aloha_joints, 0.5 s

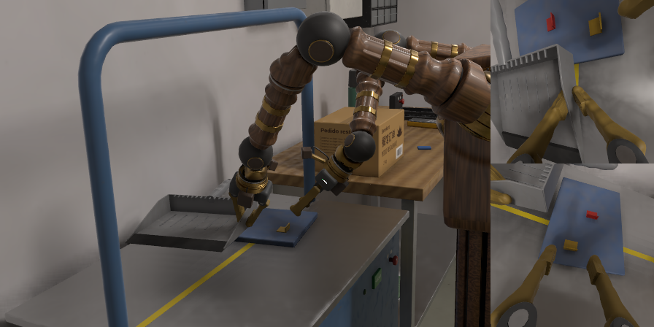R joints 108 -14 49 96 -126 -59 126, 479 100 89, 68 9 -73, 11 -99 -2, 54. L joints 124 27 12 97 10 -12 -107, 552 251 94, 35 -34 -87, -93 -26 -28, 3. Torso joints 368. Camera -117 1375 581, 49 -83 -26, -87 -50 -5
[2.164, 0.469, 0.204, 1.686, 0.167, -0.204, -1.868, 0.03, 1.880, -0.249, 0.861, 1.684, -2.203, -1.033, 2.204, 0.54, 0.368]

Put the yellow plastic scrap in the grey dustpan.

[2.167, 0.474, 0.207, 1.695, 0.165, -0.191, -1.872, 0.00, 1.874, -0.249, 0.867, 1.696, -2.232, -1.058, 2.194, 0.54, 0.368]
